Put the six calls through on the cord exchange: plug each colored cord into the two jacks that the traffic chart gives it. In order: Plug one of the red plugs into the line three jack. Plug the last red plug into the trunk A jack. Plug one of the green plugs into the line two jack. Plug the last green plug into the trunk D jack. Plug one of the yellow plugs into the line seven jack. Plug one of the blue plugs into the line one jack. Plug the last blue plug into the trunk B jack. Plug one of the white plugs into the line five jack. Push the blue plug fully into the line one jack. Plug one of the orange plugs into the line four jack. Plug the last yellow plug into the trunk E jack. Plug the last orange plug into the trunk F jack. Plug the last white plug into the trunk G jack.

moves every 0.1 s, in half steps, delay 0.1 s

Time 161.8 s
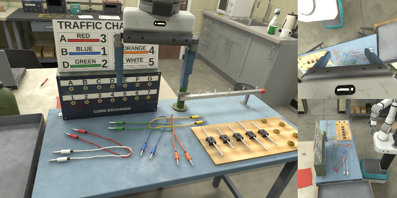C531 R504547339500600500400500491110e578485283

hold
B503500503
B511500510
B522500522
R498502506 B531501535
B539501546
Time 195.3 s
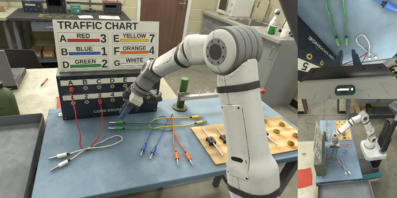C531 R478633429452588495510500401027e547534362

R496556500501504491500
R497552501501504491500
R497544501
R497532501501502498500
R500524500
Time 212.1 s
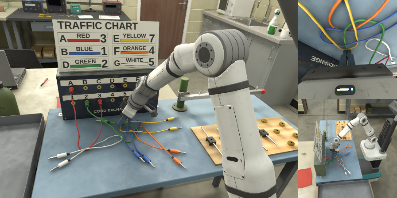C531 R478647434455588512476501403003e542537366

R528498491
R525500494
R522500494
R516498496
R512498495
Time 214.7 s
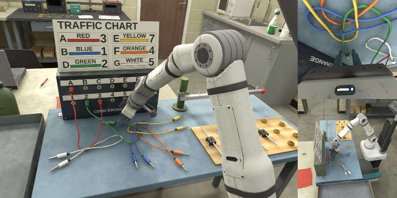C531 R476647435454588511476500403027e542538367

hold
hold
R497500501498500499503
R491502504499498497500
R484504504499496495500
R481504505499496495500
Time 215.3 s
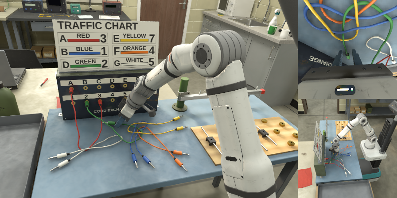C531 R475648435455589511477500403030e541539367

R479504504500496493500
R481504505500496493500
R481504505499496495500
R484504504499496495500
R486504503499496495500
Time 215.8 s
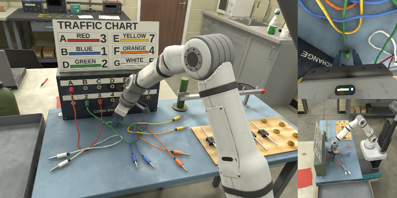C531 R469649436460591508480500402030e536542370

R489502503
R493500503499498497500
R497500501
hold
hold
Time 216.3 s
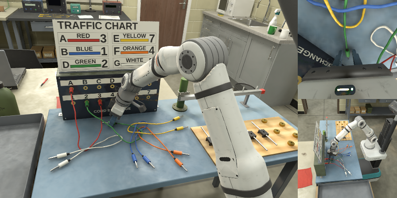C531 R467650437463593506483500401030e534544371

R500500500500500500470
hold
hold
hold
hold
R500500500
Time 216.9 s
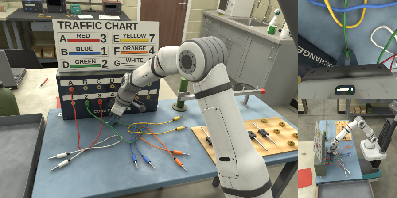C531 R467650437463593506483500401013e534544371

hold
hold
R509488496501510503500
R518476492502522504500
R528458489503534507500
R530448488503544507500
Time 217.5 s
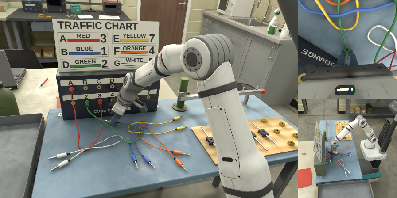C531 R469646436462592511472500404013e536541369

R525436489503552507500
R516428489504556505500
R505422491502558504500
R499420495502558504500
R495424497503556502500
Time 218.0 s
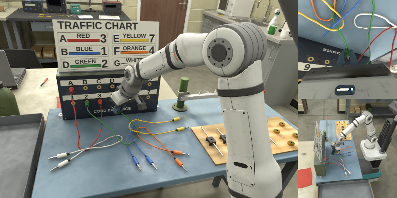C531 R474628434468589532430500429013e544531354

R494430499505552503500
R491444507503546502500
R491458515502538501500
R489476526502530501500
R488490532502522501500
